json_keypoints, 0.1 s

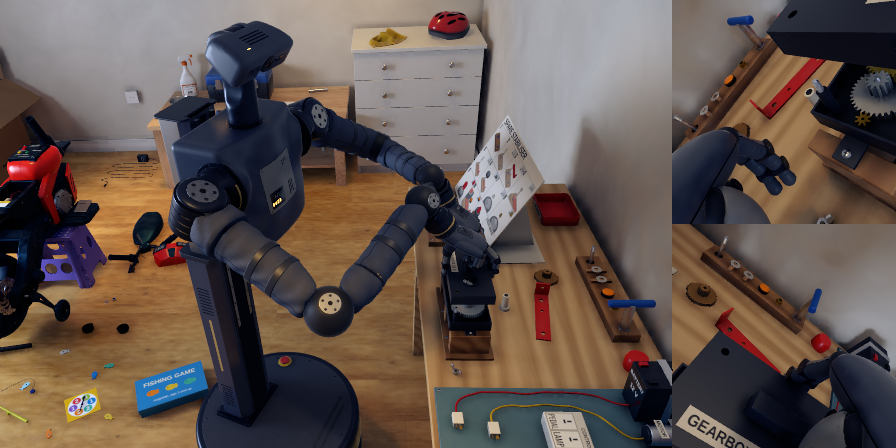R 552 66 177, 1 0 -100, 93 36 1, 88, tips 15 -2 124, 24 101 125, 6 100 126, -10 43 56, -22 41 51. L 499 252 81, 0 -2 -100, -100 8 0, 40, tips 15 -20 124, 24 -74 125, 6 -74 125, -10 -40 66, -21 -39 59. Base. Camera 744 -943 990, -38 74 -56, 90 42 -6
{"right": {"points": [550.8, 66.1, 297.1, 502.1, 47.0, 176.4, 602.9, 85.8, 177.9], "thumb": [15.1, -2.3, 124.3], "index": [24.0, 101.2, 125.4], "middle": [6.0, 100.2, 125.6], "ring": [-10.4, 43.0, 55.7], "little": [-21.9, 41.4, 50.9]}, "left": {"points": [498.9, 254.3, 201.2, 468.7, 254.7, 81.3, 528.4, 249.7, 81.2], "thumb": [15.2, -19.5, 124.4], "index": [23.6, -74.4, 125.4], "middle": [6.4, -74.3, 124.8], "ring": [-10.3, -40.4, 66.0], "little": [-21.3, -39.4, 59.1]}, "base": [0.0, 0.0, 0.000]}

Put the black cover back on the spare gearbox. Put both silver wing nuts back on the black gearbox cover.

{"right": {"points": [551.5, 80.5, 278.0, 508.4, 63.7, 157.9, 594.9, 97.9, 158.1], "thumb": [17.5, 49.6, 117.3], "index": [22.2, 75.0, 128.4], "middle": [5.4, 73.3, 123.3], "ring": [-10.6, 43.3, 55.5], "little": [-21.4, 41.3, 50.8]}, "left": {"points": [497.6, 254.8, 167.0, 467.4, 256.6, 47.1, 527.3, 251.5, 47.0], "thumb": [15.7, -19.0, 124.3], "middle": [6.4, -73.6, 124.7], "ring": [-10.4, -40.4, 65.5], "little": [-21.6, -39.4, 58.4]}}
